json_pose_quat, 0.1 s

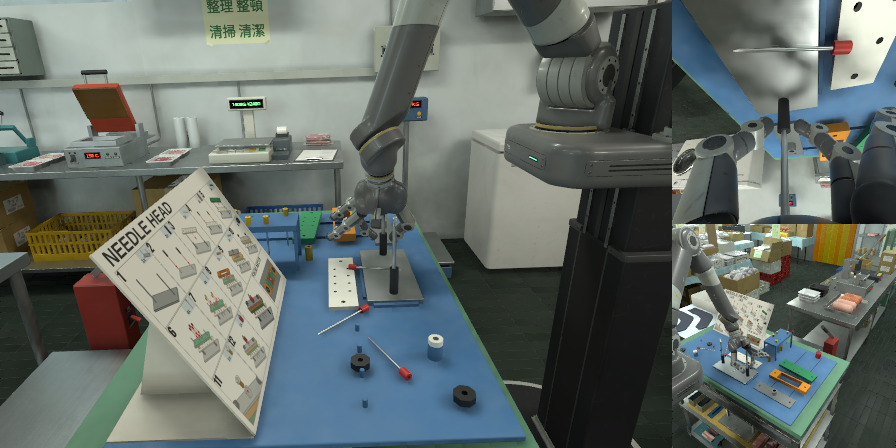R 441 -33 78, -9 -46 -88, 97 -25 3, 27, tips 0 -26 176, 30 121 161, 0 24 178, -30 125 157. Base. Camera 541 902 458, 1 -94 -35, -100 0 -3
{"arm": {"position": [0.441, -0.033, 0.078], "rotation": [0.161, 0.770, 0.590, -0.182], "gripper": 0.027, "thumb": [0.000, -0.026, 0.176], "index": [0.030, 0.121, 0.161], "middle": [0.000, 0.024, 0.178], "ring": [-0.030, 0.125, 0.157]}, "base": [0.000, 0.000, 0.000]}

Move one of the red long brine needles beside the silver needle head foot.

{"arm": {"position": [0.441, -0.032, 0.083], "gripper": 0.026, "index": [0.030, 0.125, 0.157]}}
